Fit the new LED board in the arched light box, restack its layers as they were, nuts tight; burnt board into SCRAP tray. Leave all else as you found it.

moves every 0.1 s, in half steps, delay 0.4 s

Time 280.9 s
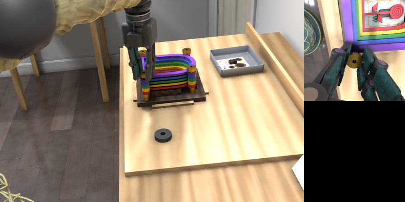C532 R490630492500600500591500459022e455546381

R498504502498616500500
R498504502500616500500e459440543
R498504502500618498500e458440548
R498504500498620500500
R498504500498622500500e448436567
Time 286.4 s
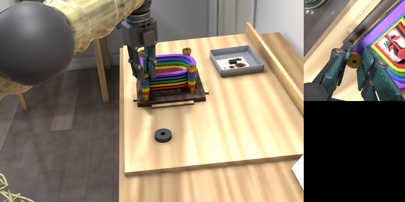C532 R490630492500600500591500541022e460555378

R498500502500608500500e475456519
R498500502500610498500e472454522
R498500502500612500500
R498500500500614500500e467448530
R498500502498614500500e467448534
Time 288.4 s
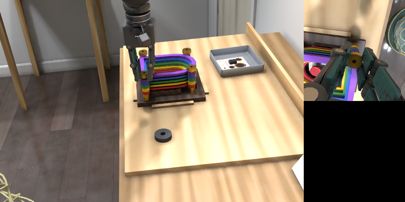C532 R490630492500600501401500511022e426507415

R500500502500412500500
R502500498500388502500e556556421
R502500498500382502500
R500500502500384500500e554564433
R497498504500384500500
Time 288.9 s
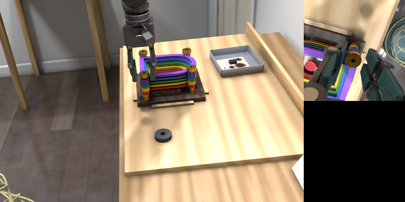C532 R490630493501600499401501487036e428509412

R500500500500382502500e546564446
R500500500500382502500e545566452
R500500502500384500500
R500500502500388500500e535554467
R498500502500388502500
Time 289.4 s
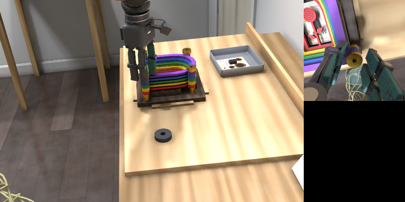C532 R490630492501600500466500406036e442524394

R500500500500388502500e530550474
R500500500500388500500
R500500502500392500500e525544481
R500500502500392500500
R500500500500392502500e522542485
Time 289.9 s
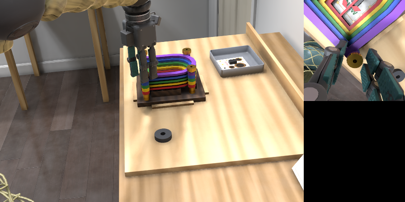C532 R490630492500600500566500425036e452540384

R498500500500394500500
R498500502500394500500e518536490
R498498502498394500500
R500498502500394500500e515532492
R500500500500394500500
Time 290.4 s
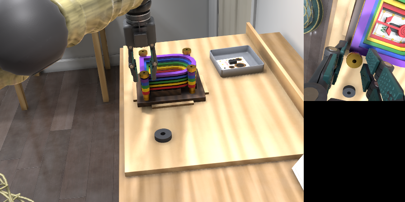C532 R490630492500600500599500516036e458551379

R500502500500394500500e515532494
R500500502498392500500
R500500502498392502500e515530496
R500498500500392502500
R500500500500408500477
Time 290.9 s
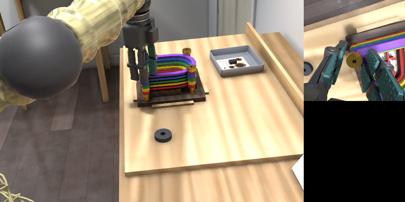C532 R490630492501600500540500591036e463560376

R498500500500444500500
R498498502500492500500
R498498502500548500500e498494502
R498498502500588500500
R498498502500604500500
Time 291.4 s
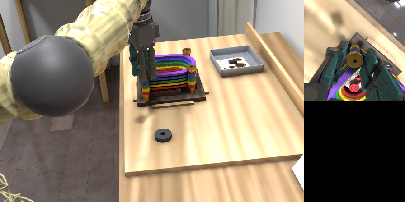C532 R490630492501600500452500588025e466566375

R498498502500606500500e490476502
R498498502500604500500
R498498502500606498500
R498498502500606498500e487472506
R498498502500608498500
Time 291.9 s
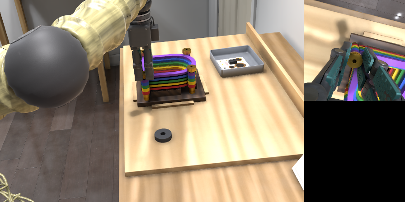C532 R490630492500600500510500600023e464563376

R498498502500608498500
R498500502500608498500e482466510
R498500502500608498500
R498500502500610498500e482464512
R498500502500610498500
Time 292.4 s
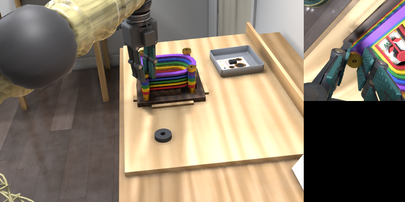C532 R490630492500600500589500546023e461556377

R500500502500608498500e477460517
R500500502500608498500
R500500502500612498500e472454524
R500500502500614500500
R500500502500614500500e467448532
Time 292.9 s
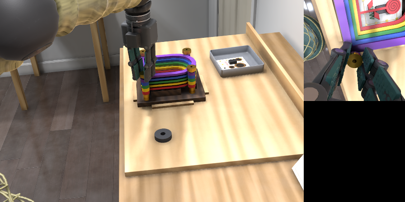C532 R490630492500600500586500449023e456546380

R500500502498614498500e464446535
R498500500498614498500
R498500500498618500500e456436550
R498500500498620500500e453436556
R498500500498620500500e450436565
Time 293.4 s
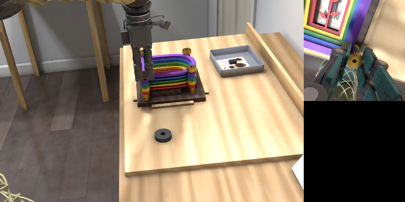C532 R490630492500600500499500400022e448533387

R498500500498620500500e445438573
R498500500498620500500e442440580
R498500500498598500500
R498500500498552500500e474474541
hold
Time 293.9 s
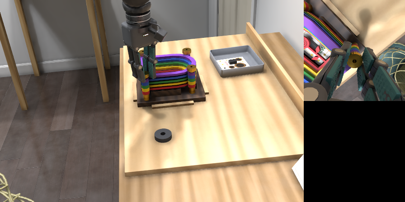C532 R490630492500600501410500456022e436517400

hold
hold
R498500500498492500513
R498500500498480500500
R498500500498442500500e528526460
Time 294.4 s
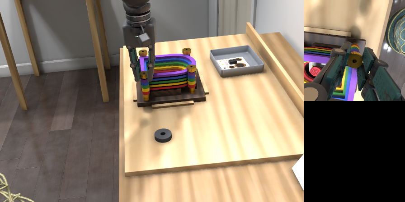C532 R490630492500600501401500511022e427508413

R498500500500404500500
R500500500500384502500e556560423
R500500500500382502500
R500500502500382500500e554564437
R500500502500382500500
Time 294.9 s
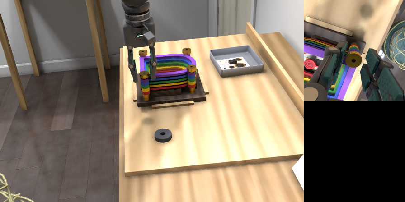C532 R490630492501600500402500481036e430510410

R500500500500384502500e545562452
R500500500500388502500e541562457
R500500502500388500500e538558463
R500500502500388500500
R500500502500388500500e530548476
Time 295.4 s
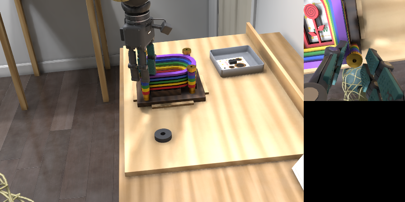C532 R490630492501600500472500404036e443526392

R498498502500388502500e528550476
R498500500500390502500
R500500500500392500500e523542483
R500498502500392500500
R500500502500394500500e520538487
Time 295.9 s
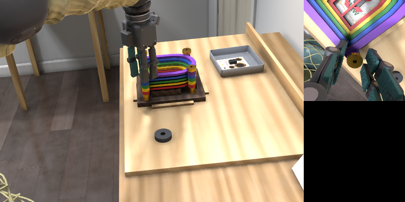C532 R490630493501600500569500428036e453541383

R500500500500394500500
R500500500500392500500e518536488
R498498502500392500500
R498500502498394500500e517534492
R500500500498394500500
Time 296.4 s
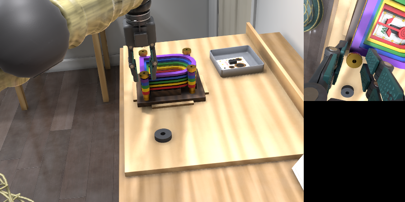C532 R490630492500600500598500520036e459552378

R500502500500394502500
R500500502500392502500e513530494
R500498502500392500500
R500500500500394500500
R498500500500414500477e509522495
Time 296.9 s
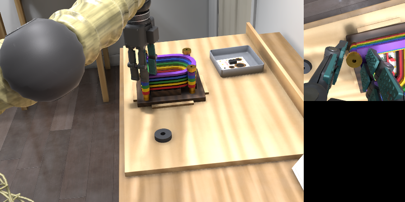C532 R490630492501600500536500593036e463561376

R498500502500450500500
R500500500500504500500
R500500502500560500500
R500500502500594500500e492480503
R500500502500604500500
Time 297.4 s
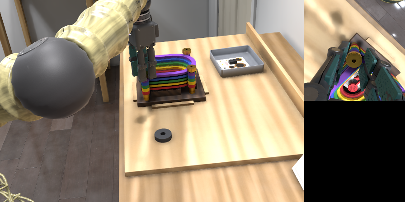C532 R490630492500600500451500587023e466567375

R500500502500606500500e489476504
R500500502500604498500
R500500500500604498500e487474504
R500500500500606498500
R500500500500608498500e485470506
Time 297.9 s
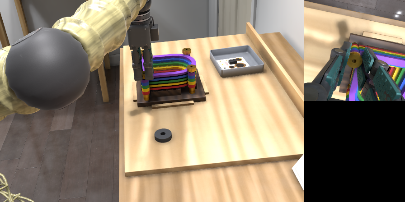C532 R490630492500600500514500599023e465564376

R500500502500610498500
R498500500500610498500e482466510
R498500500500608498500
R498500500500608498500e482464512
R498500500500610498500
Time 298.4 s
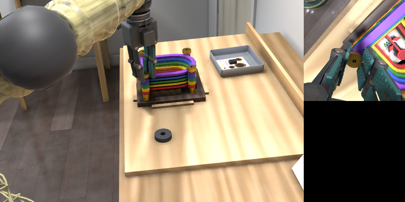C532 R490630492500600500591500543023e461556377

R498500500500610500500e477458519
R498500502498610500500e477458521
R498502502498610500500
R498502502500612500500e470448528
R498502500500614500500e467448532
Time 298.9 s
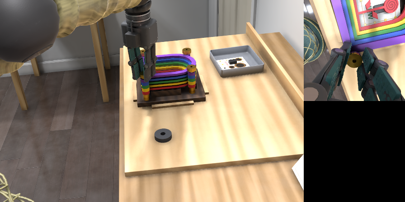C532 R490630492500600500584500445023e456546380

R498502500500614500500e464446535
R498502500498616500500e462442541
R498502502498618500500
R498502502498620500500e453436558
R498502502498620500500e451438561
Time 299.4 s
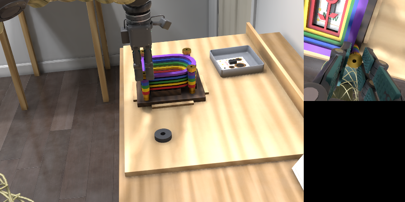C532 R490630492500600500495500400023e448534387

R498502502498620500500e447438571
R498502502498620500500e444440579
R498502502498588500500
R498502500498540500500
hold
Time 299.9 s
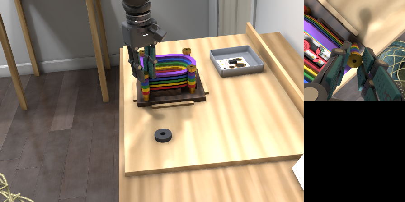C532 R490630492500600501408500460023e437518400

hold
R498502502498492500513
R498502502498480500500
R498500502500442500500e530528460
R500500500500404500500e548550432
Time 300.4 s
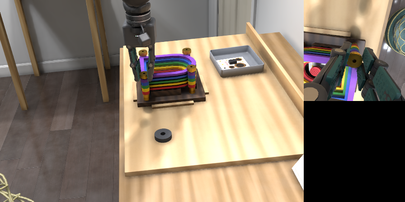C532 R490630492500600501401500511023e428509411

R502500498500386500500e555560427
R500500500500382500500
R500498502500382500500e549562441
R498500502500384502500e550566447
R500502500500386502500
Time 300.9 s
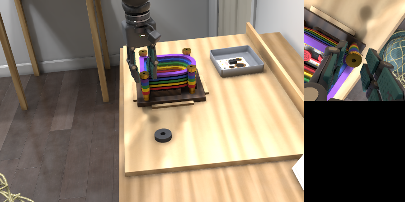C532 R490630492500600500408500460036e434514404

R502500500500388500500e538556463
R500498502500388500500
R498500502500388500500e535554471
R500500502500388500500
R500500500500388502500e528550478
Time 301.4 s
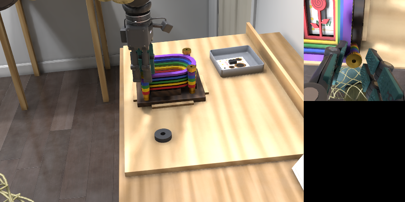C532 R490630492500600500492500400036e446531389

R498500502500390502500
R500500502500390500500e523542483
R500500500500392500500
R498500500500394500500e520538487
R498500502500394500500
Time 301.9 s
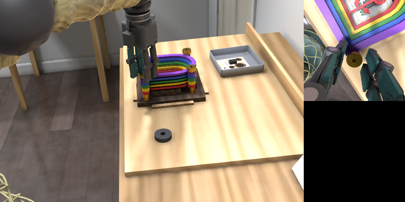C532 R490630492500600500582500443036e455544381

R500500502500392500500e517536492
R500498502500392500500
R500500500498394500500e515532492
R500500500500394500500
R500500500500392500500e515532494
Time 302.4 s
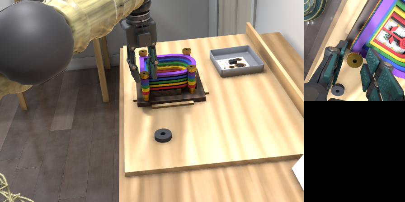C532 R490630492500600500592500539036e460554378

R498500500500394500500
R498500502498394500500
R500498502498392500500e512526500
R500498502500412502477
R500500500500450502500
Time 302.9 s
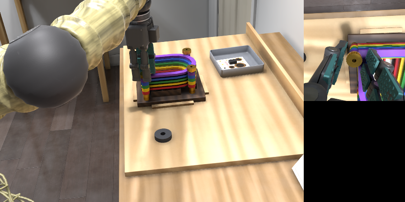C532 R490630492501600500517500598036e464563376

R500500500500504500500
R498500502500560500500
R498500502500594500500e492480503
R498500502500604498500
R498500502500606498500e489476504
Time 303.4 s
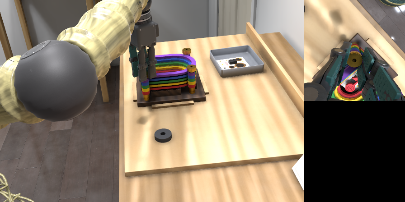C532 R490630492500600500449500586023e466568375

R498500502500606500500
R498500502500606500500e489474506
R498500502500604500500
R498500502500604500500e487472508
R498500502500604500500
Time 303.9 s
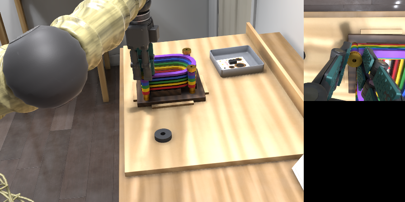C532 R490630492500600500533500594023e464563376

R498500502500606500500e486468510
R498500502500608500500
R498500502500610500500e482464512
R498500502500610500500
R498502502500608498500e480462515
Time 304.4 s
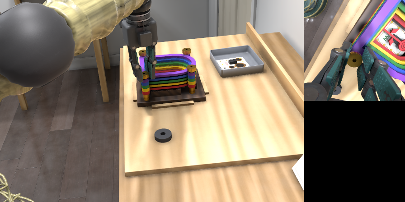C532 R490630492500600500597500525023e460555377

R498502502500608498500
R498502502500608500500e475456521
R498502502500610500500e472454524
R498502502500612500500e472452528
R498502502500614500500
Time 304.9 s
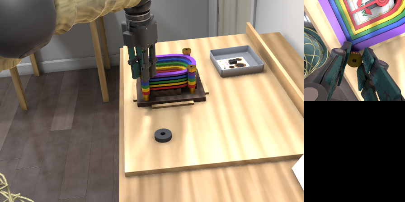C532 R490630492500600500573500431023e455545381

R498502502500614500500e464446539
R498502502498616500500e461446543
R498502502498618500500
R498502502500620500500e451436559
R498502502500622500500e450438565
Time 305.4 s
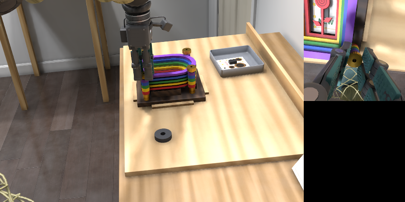C532 R490630492500600500477500403023e447532388

R498502500498624500500e445438575
R498502500498602500500
R498500502498554500500
hold
hold
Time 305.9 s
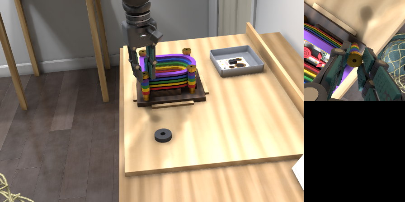C532 R490630492500600500403500475023e435517401

R498500500500502500517
hold
hold
hold
hold
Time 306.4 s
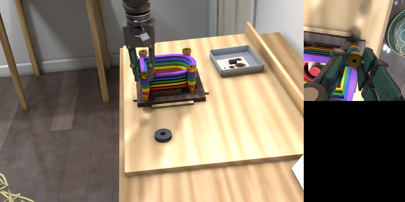C532 R490630492500600500400500509023e429510411

R500490500
R500476502500500500540e494498489
R500454502500490500540e489498478
R498436500500480500540e487500468
R492422497500474500540e482498461
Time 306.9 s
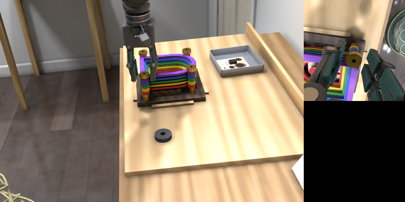C532 R490630492500600500401500510040e429510410

R485418494500472500526e476498458
R468432487500472500500e471500451
R449452478500472500500e468502445
R439474473498472500500e470504443
R437490473498472500500e478512442
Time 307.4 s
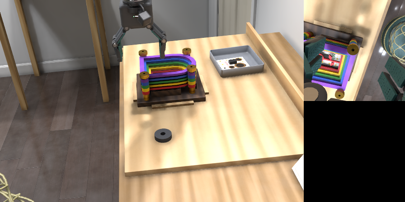C532 R489614492500600500400500495110e425509404

R449500478500472502500e496524443
R466500485500474502500e509528453
R483500493500482502500e512518473
hold
R498500502
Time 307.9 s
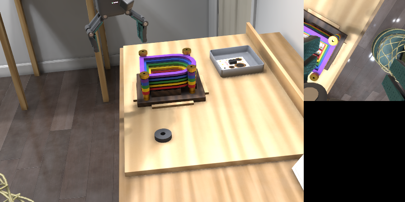C532 R475605486501600500405501469111e417510389

hold
hold
hold
hold
hold
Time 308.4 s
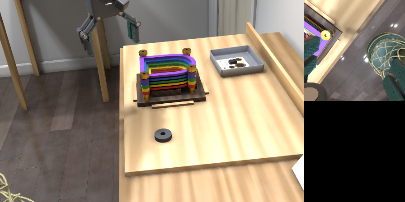C532 R472605484500600500409500459111e419514382

hold
hold
hold
hold
hold
